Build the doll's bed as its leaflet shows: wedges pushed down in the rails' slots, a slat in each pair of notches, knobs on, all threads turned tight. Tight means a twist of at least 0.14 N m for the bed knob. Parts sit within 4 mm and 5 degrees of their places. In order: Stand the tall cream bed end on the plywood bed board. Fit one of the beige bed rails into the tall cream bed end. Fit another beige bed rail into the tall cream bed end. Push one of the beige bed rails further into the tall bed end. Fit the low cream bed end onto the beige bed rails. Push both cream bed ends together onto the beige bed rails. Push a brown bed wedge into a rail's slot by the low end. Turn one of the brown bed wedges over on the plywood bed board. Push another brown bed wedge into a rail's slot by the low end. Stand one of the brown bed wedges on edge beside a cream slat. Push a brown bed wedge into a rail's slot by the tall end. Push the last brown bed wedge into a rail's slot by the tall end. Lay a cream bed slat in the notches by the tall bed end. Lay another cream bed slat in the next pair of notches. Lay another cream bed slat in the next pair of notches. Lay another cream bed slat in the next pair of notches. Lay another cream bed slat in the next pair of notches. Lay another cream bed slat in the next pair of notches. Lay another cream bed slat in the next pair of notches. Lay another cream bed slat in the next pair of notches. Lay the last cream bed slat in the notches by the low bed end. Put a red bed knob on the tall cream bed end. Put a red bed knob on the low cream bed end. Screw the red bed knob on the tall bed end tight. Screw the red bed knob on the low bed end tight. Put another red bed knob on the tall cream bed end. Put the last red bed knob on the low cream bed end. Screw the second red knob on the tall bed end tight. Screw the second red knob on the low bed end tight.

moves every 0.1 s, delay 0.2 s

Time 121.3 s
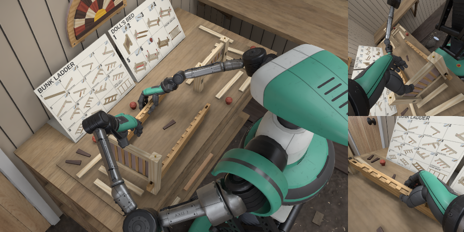C555 R467808474474583452406488531018t517529624i520564626m504560626r487557622l472556609e582741484 L462754404497600497433496426055t515488624i521418625m504418625r487418621l472416609e480728318

hold
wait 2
R500499500499500500500
R501499500498500501500
hold
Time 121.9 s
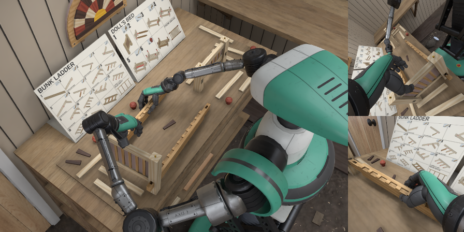C555 R467808474473583451406488531018t517529624i520564626m504560626r487557622l472556609e582742484 L462754404497600497433496426055t515488624i521418625m504418625r487418621l472416609e480728318

R501499500
hold
hold
R500499500
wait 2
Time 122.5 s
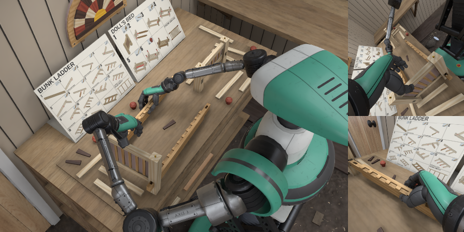C555 R467808474472582450406487531018t517529624i520564626m504560626r487557622l472556609e582743484 L462754404497600497433496426055t515488624i521418625m504418625r487418621l472416609e480728318

hold
R500499500499499501500
hold
R501499500
R501498500499500501500
hold
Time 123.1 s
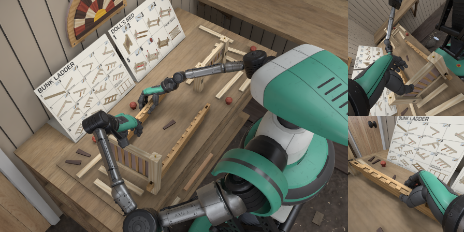C555 R467808474472582449406487530018t517529624i520564626m503560626r487557622l472556609e582744483 L462754404497600497433496426055t515488624i521418625m504418625r487418621l472416609e480728318

R500499500499500500500
hold
hold
hold
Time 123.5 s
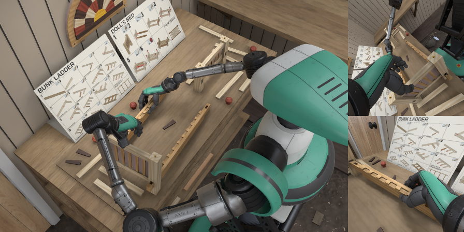C555 R467808474472581448406487530018t517529624i520564626m503560626r487557622l472556609e582744483 L462754404497600497433496426055t515488624i521418625m504418625r487418621l472416609e480728318

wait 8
R500498500
R499497499
R499497498
R499498497
R499499497
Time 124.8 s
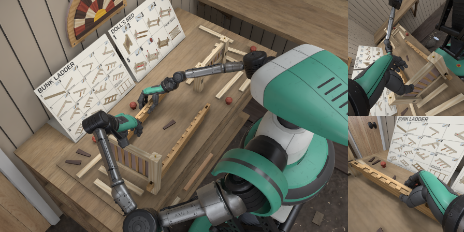C555 R467808474472581448406487530018t517529624i520564626m503560626r487557622l472556609e582744483 L462754404497600497433496426055t515488624i521418625m504418625r487418621l472416609e480728318

R499499496
R499499497
hold
hold
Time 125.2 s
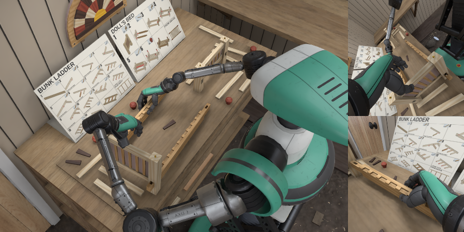C555 R466808473472581448406487530018t517529624i520564626m503560626r487557622l472556609e582744483 L462754404497600497433496426055t515488624i521418625m504418625r487418621l472416609e480728318

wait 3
R498498496
R496498491499501500500
R492498485499501501500
R491497482
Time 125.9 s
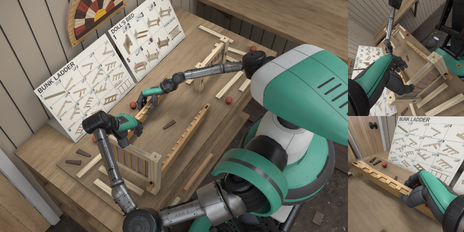C555 R466808472472581448406487530018t517529624i520564626m503560626r487557622l472556609e581743483 L462754404497600497433496426055t515488624i521418625m504418625r487418621l472416609e480728318

R491497484
R494498489
R497498495
hold
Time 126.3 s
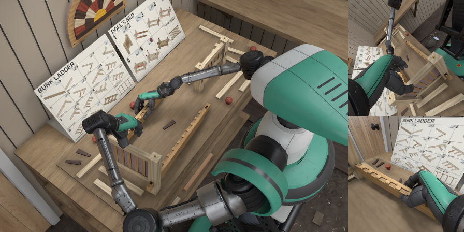C555 R463807465471580448406486531018t517529624i520564626m503560626r487557622l472556609e578743482 L462754404497600497433496426055t515488624i521418625m504418625r487418621l472416609e480728318

hold
hold
R501499499
R502499499
R504498500500502500500e502492506
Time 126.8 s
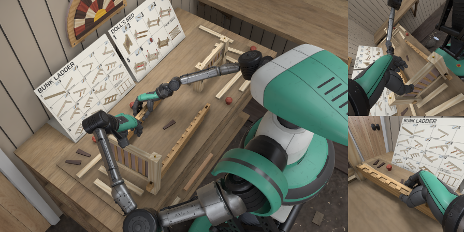C555 R462807464471581448406486531018t517529624i520564626m503560626r487557622l472556609e578742481 L462754404497600497433496426055t515488624i521418625m504418625r487418621l472416609e480728318

R507498500500503500500e503488509
R508498499500503500500e503487509
R508499498499503500500e502487508
R506498499e501490506
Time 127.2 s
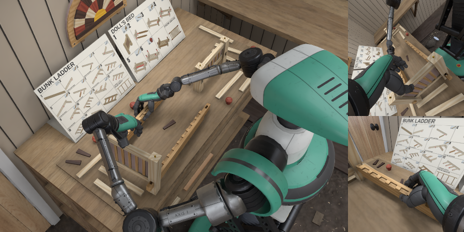C555 R463807464470581449407486533018t517529624i520564626m503560626r487557622l472556609e578740483 L462754404497600497433496426055t515488624i521418625m504418625r487418621l472416609e480728318

Re500494504
R501498499
R501499499
hold
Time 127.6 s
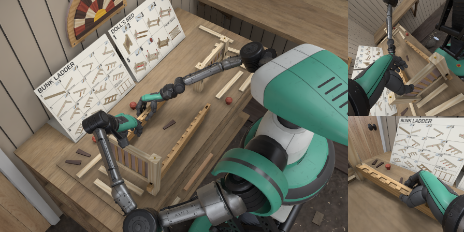C555 R465807464469580449408487536018t517529624i520564626m503560626r487557622l472556609e579735486 L462754404497600497433496426055t515488624i521418625m504418625r487418621l472416609e480728318

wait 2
Rt501515496i500492498m500495498r500498499
Rt499500500i500499500m500499500r500499500
R500499500t500499500i500501500m500501500r500501500l500501500
R500500500t500499500i500502500m500502500r500502500l500502500
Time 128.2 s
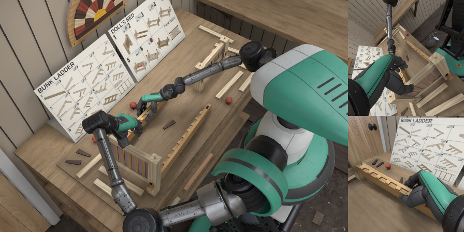C555 R466807463469580449408487536019t517529624i520564626m503560626r487557622l472556609e579735486 L462754404497600497433496426055t515488624i521418625m504418625r487418621l472416609e480728318

Rt500499500i500503500m500503500r500503500l500503500
R500499500i500503500m500503500r500504500l500504500
R500491501499498497500t499493499i500507499m500510499r501509500l501509500
R499482501498496493500t499489500i500511499m501514499r501514500l500517500
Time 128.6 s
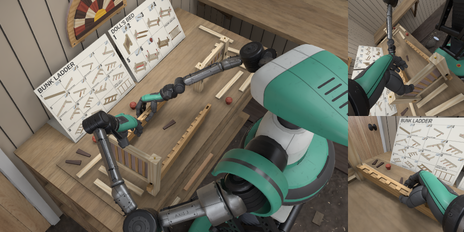C555 R465807463469580449408487536024t517526624i520567626m503563626r487559622l472559609e579736486 L462754403497600497433496426055t515488624i521418625m504418625r487418621l472416609e480728318

R499478501498494492500t498485500i501515499m501517499r500518500l499519501
R499478500498494492500m501513500r500514500l499518500
R499480500498494493500t499494500m500507500r500511500l500511500
R499484499498495494500l501506499
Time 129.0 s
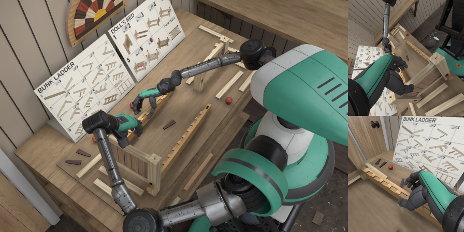C555 R466800464479581446405496530051t516514624i521580625m504579625r487576622l472577610e578733487 L462754404497600497433496426055t515488624i521418625m504418625r487418621l472416609e480728318

R499491499
hold
hold
hold
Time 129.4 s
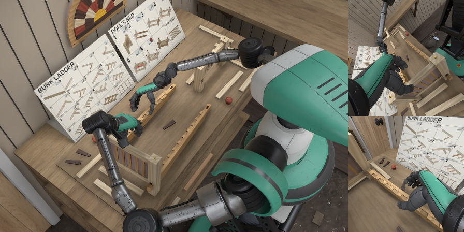C555 R465794463488581443403503525058t515510624i521583625m504583625r488583622l472586609e576730486 L462754404497600497433496426055t515488624i521418625m504418625r487418621l472416609e480728318

hold
R510494508502501499500t500504500i500498500r500498500l500498500 L503500514498493499500t500502500i500499500m500498500r500498500l500499500
R520487517504501498500t500509500i500496500m500498500 L506500529495486498500
R527480526506501498500t500504500i500498500m500499500l500498500 L509499542493481497500
R532478529507502498500t500508500i500496500m500497500 L511499550492478497500
R534476531508502498500t500497500i500500501m500499500 L511500552492476497500e496495540
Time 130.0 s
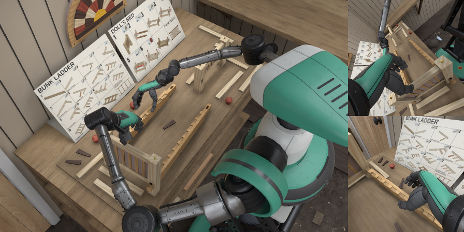C555 R469792467488583446404504526054t515513624i521582625m504583625r488582622l472584609e580727490 L463755409499600493441494419057t515489624i521417625m504417625r487416621l472415609e479728323

R535476530508502497500 L511500552493474497500e498493540
R535476530507502497500i500501500 L510500551493474498500
R534476530507501497500e533480508 L510501551494474499500
R535477531508501497500 L510503551496473499500
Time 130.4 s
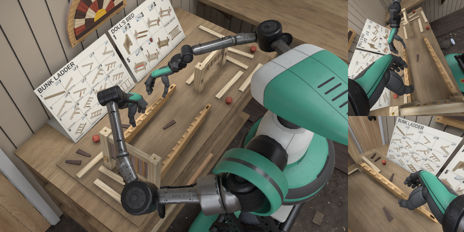C555 R483782480489589456405503530050t515515624i521580626m504581625r488582622l472583609e594717497 L468754431509598483472486405058t515490624i521417625m504416625r487416621l472414609e478727340

R536479532508502497500 L510508549497473500500
R537484532508502497500 L509521543499473500500
R536486533508502497500 L508532538501473501500
R537488533508502497500 L507538534504473501500
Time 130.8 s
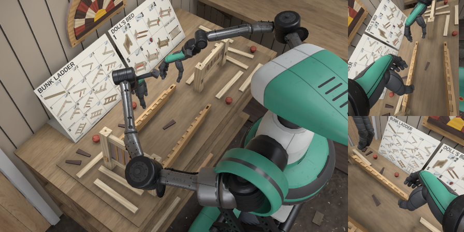C555 R498773494491594467406503533052t515513624i521580625m504581625r488582622l472583609e609710500 L472756452519596481509479403058t515490624i521417625m504416625r487416621l472414609e480724358

R537491533508502497500 L507538532506474501500
R538495533508501497500 L508539531508475501500
R538498534508501497500 L508539531510476501500
R538499534508502497500 L508538530512478500500
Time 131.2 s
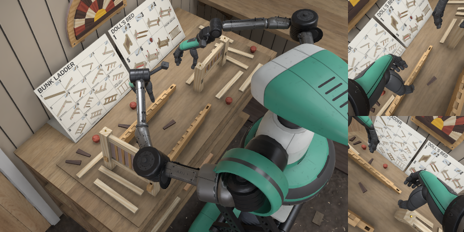C555 R514768510494598479407502537052t515513624i521580625m504581625r488582622l472583609e624708499 L475770468524597493546483413058t515490624i521417625m504416625r487416621l472414609e485730366

R537499534507502497500 L507536526512481500500e514520509
R535500532507502497500 L506534518509486501500e512517507
R532502529507502498500 L503532512507491501500e512515506
R526507523506501498500 L502527506504495500500
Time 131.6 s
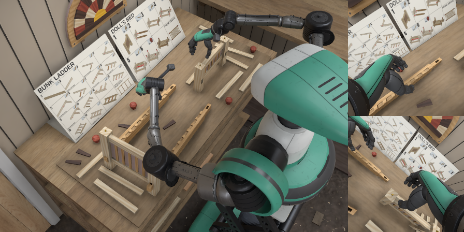C555 R531768525497600491408501539052t515513624i521580625m504581625r488582622l472583609e635708497 L479786482523596516571495430058t515490624i521417625m504416625r487416621l472414609e492738371

R520515517504501498500 L501521502
R512520510 L500513500
R505519504
R501511501501500500500
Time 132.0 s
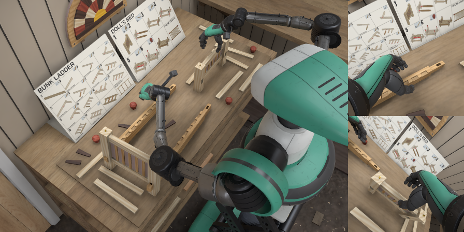C555 R542771536500600499409500541052t515513624i521580625m504581625r488582622l472583609e641709494 L480798486521595524577499437058t515490624i521417625m504416625r487416621l472414609e496743373

R500504499 L500500499
L500500499
hold
hold
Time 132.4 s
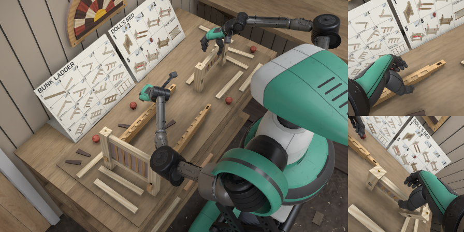C555 R543777537500600500409500541052t515513624i521580625m504581625r488582622l472583609e641709494 L479799486521595524577499437058t515490624i521417625m504416625r487416621l472414609e496744373

hold
R500507500t500505500i500495500m500495500r500495500l500495500 L499509499t500494500i500505500m500505500r500505500l500506500
R500514500 L499518499501499501500
R499518500t500505500i500495500m500495500r500495500l500495500 L499523498i500505500m500505500r500505500l500506500
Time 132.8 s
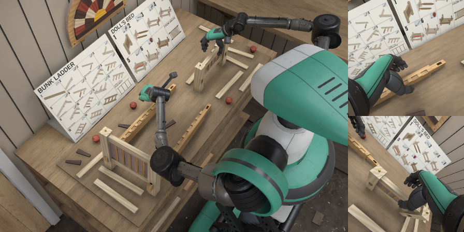C555 R543777537500600500409500541052t515513624i521580625m504581625r488582622l472583609e641709494 L479799486521595524577499437058t515490624i521417625m504416625r487416621l472415609e496744373

R499517500t500504500i500495500m500495500r500495500l500495500 L499521499t500496500i500505500m500505500r500505500l500506500
R500512499t500504500i500495500m500495500r500494500l500495500 L498517498500500501500t500496500i500505500m500505500r500505500l500506500
R500507499i500495500m500495500r500494500l500495500 L499509499i500505500m500505500r500505500l500506500
Rt500504500i500495500m500495500r500494500l500495500 L500503499t500497500i500505500m500505500r500505500l500506500
